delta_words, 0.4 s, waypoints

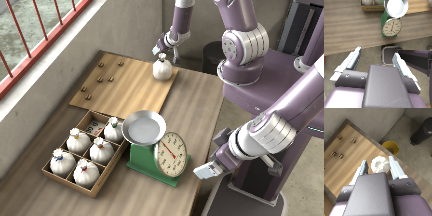R -5 895 1142, -31 78 54, 87 0 50, 63. L 119 664 421, -36 88 30, 63 0 77, 94. Base. Camera 1862, -1 75 66, 100 1 0

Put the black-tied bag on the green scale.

R left 1 down 36 near 2 ccw 1 close 40 L right 0 tipaway 0 B500500500
